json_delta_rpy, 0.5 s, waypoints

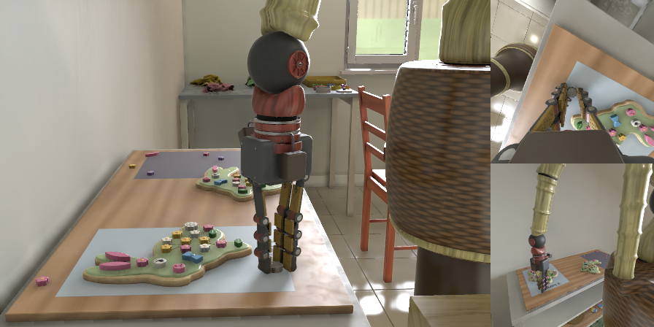R 315 435 34, 1 0 -100, 62 79 1, 22. Base. Camera 118 1092 353, 33 -91 -25, -94 -34 -1

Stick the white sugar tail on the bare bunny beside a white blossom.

{"arm": {"position": {"x": 3.4, "y": -9.4, "z": 25.0}, "grip": 0.13}, "base": {"forward": 0.9, "left": -0.2, "turn_left": 0.0}}
